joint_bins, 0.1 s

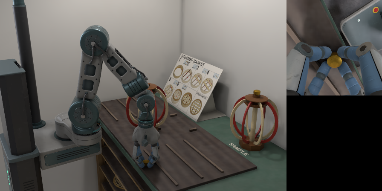R joints 87 -59 4 146 0 30 -131, 269 -272 30, -1 0 -100, -22 97 0, 25, tips 0 -21 158, 22 0 158, 0 23 158, -22 0 158. Torso joints 571. Base. Camera -318 -1316 753, 46 82 -35, 87 -49 -2

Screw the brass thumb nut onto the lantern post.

128 127 127 128 128 129 127 14 128 128 128 128 128 128 128 128 128 128 128 128 128 128 128 128
